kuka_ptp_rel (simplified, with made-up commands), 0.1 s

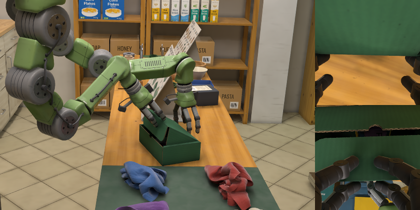R joints -33 -19 42 96 128 105 86, 507 -20 982, 59 0 -80, 0 100 0, 18, tips 19 -18 147, 18 16 146, -18 17 146, -18 -17 146. L joints -15 44 3 49 145 109 70, 663 45 910, 11 -3 -99, 0 100 -3, 98, tips 19 57 146, 18 -57 146, -18 -57 146, -18 57 146. Torso joints 786. Base. Camera -119 -1510 1592, 37 87 -33, 93 -38 3

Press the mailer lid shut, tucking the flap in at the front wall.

R: PTP_REL {A1 -0.58, A2 -0.75, A3 -1.17, A4 0.97, A5 0.31, A6 -2.73, A7 2.21}
R: GRIP(22.1)
R: SET_thumb({thumb_x -1.1, thumb_y -0.2, thumb_z -0.1})
L: GRIP(98.8)
